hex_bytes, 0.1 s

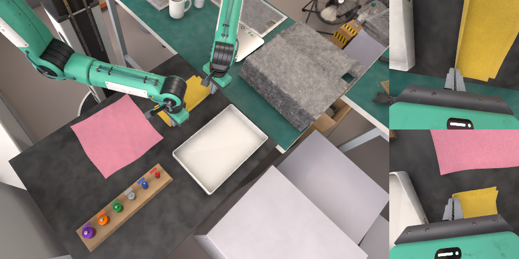R -11 798 399, 1 100 0, -69 1 72, 2. L 146 798 557, 0 100 -1, -69 0 72, 2. Base. Camera 819, 8 90 42, 100 -9 0

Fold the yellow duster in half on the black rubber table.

8017FF7FA800800800BB67F97FF800800800800BB6800800800
